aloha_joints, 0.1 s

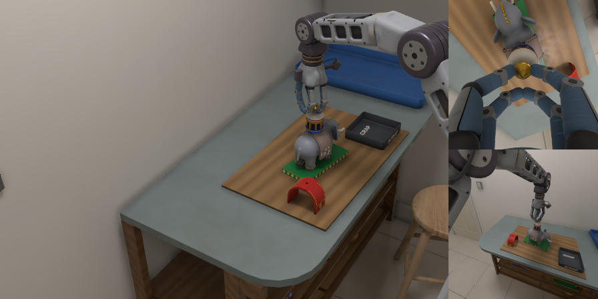R joints 21 35 72 0 72 -168, 911 -228 228, 1 0 -100, -84 53 -1, 17, tips 19 -17 147, 18 17 147, -18 4 143, -18 -7 143. Torso joints 348. Base. Camera 244 1106 1131, 49 -66 -58, -82 -57 -5
[0.359, 0.613, 1.257, -0.001, 1.265, -2.936, 0.14, 0.019, -0.017, 0.147, 0.018, 0.017, 0.147, -0.018, 0.004, 0.143, -0.018, -0.007, 0.143, 0.348, 0.000, 0.000, 0.000]

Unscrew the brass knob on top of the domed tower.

[0.359, 0.614, 1.257, -0.001, 1.264, -2.926, 0.03, 0.019, -0.013, 0.146, 0.018, 0.011, 0.145, -0.018, 0.001, 0.142, -0.018, -0.004, 0.142, 0.348, 0.000, 0.000, 0.000]
